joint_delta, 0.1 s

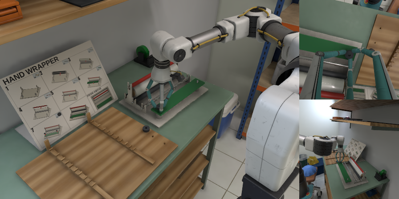R joints 86 41 -96 118 82 -83 0, 513 -105 911, 1 1 -100, 20 98 1, 23, tips 0 -18 198, 18 6 198, -13 13 199. Torso joints 390. Base. Camera -79 510 1616, 57 -54 -62, -68 -73 1

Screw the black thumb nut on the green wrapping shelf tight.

R492500509500496493719484t500514496i474502492m512473491 B500500500
